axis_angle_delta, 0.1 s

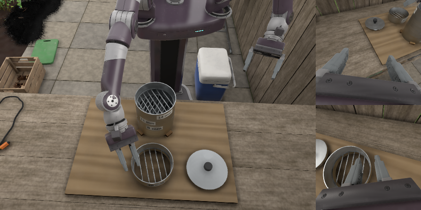R 710 -324 105, 69 18 -70, 25 -97 0, 32. L 478 205 207, 66 -49 -57, -67 -73 -14, 94. Camera 994 -293 826, -57 11 -81, 19 98 1

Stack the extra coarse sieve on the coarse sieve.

right position: 0.1 0.0 0.0; rotation: -0.81 -0.58 0.07 0.6
left rotation: -0.94 0.24 -0.23 0.1
